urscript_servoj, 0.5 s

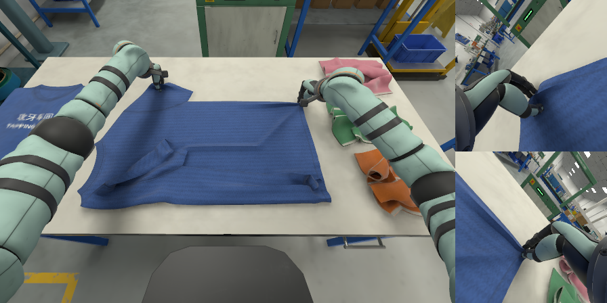R joints 47 45 -29 88 54 -71 51, 647 -256 827, 14 1 -99, 99 8 14, 0, tips 12 31 105, 18 42 106, 3 41 105. L joints 70 30 -32 40 55 -63 38, 744 255 813, 1 1 -100, -100 -5 -1, 23, tips 13 -20 104, 18 -56 105, 4 -56 105. Torso joints 198. Base. Head 0 49. Camera 163 -1 1302, 51 0 -86, 0 -100 0
servoj([0.8288, 0.7868, -0.5013, 1.5296, 0.9385, -1.2456, 0.8939]) # right
rq_move(255) # right
set_thumb([0.012, 0.031, 0.105]) # right
set_index([0.018, 0.042, 0.106]) # right
set_middle([0.003, 0.041, 0.105]) # right
servoj([1.2279, 0.5181, -0.5614, 0.7032, 0.9522, -1.1053, 0.6576]) # left
rq_move(181) # left
set_thumb([0.013, -0.020, 0.104]) # left
set_index([0.018, -0.056, 0.105]) # left
set_middle([0.004, -0.056, 0.105]) # left
set_torso([0.198])
set_base([0.000, 0.000, 0.0000])
set_head([-0.0003, 0.8511])

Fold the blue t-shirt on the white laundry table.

servoj([0.8302, 0.7863, -0.5016, 1.5281, 0.9386, -1.2459, 0.8934]) # right
set_thumb([0.017, 0.064, 0.089]) # right
set_index([0.015, 0.021, 0.094]) # right
set_middle([0.004, 0.031, 0.099]) # right
servoj([1.1981, 0.5338, -0.5603, 0.7644, 0.9461, -1.1275, 0.6914]) # left
rq_move(226) # left
set_thumb([0.013, -0.026, 0.104]) # left
set_index([0.018, -0.048, 0.105]) # left
set_middle([0.004, -0.047, 0.105]) # left
set_base([0.000, 0.000, 0.0001])
